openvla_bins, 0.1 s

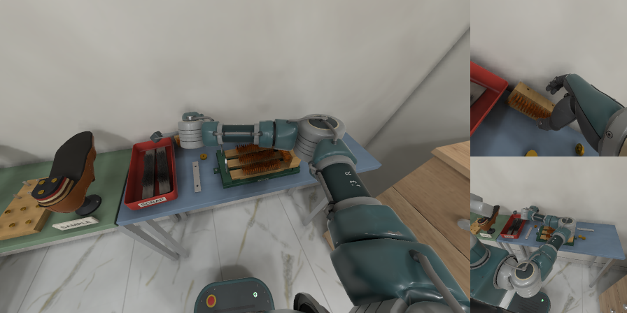R -174 -101 640, -10 29 95, -22 -94 27, 67, tips 15 6 125, 24 87 125, 6 87 126, -10 40 66, -21 39 60. Base. Camera 1299, 0 -66 -75

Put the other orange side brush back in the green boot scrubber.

128 128 128 128 128 128 178 128 128 128 128 128 128 128 128 128 128 128 128 128 128 128 128 128 128
